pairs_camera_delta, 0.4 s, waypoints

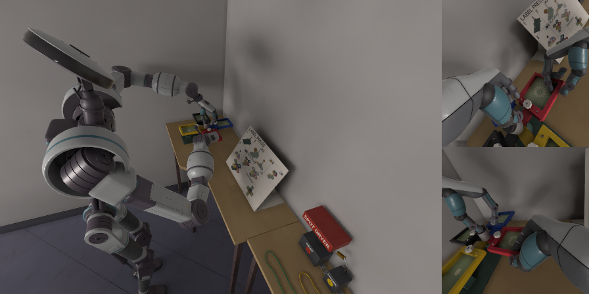R -95 -57 1553, -36 11 93, 89 -25 38, 5, tips 21 40 153, 24 76 155, 9 54 92. L -89 -183 1615, -4 78 63, -99 -11 7, 33, tips 21 -32 154, 33 -85 155, 9 -85 154. Base. Camera 1019, 3 -78 -62

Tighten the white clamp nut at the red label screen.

R: position x=+0 y=+0 z=+0 grip=+1 thumb thumb_x=+0 thumb_y=+0 thumb_z=+0 index index_x=+0 index_y=+0 index_z=+0 middle middle_x=+0 middle_y=+0 middle_z=+0 | L: position x=+6 y=+26 z=-4 rotation rx=-0.6 ry=+1.8 rz=+1.6 grip=-1 thumb thumb_x=+0 thumb_y=+0 thumb_z=+0 index index_x=+0 index_y=+0 index_z=+0 middle middle_x=+0 middle_y=+0 middle_z=+0 | base forward=+0 left=+0 turn_left=+0.0
